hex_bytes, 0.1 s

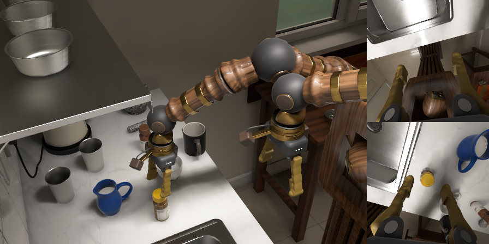R -105 781 727, -12 99 -7, -53 0 85, 62. L 181 616 591, 0 100 -1, -40 1 92, 100. Camera 924, -3 62 79, 100 5 0

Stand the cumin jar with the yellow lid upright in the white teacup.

80380385F800800800608800800800800800800000
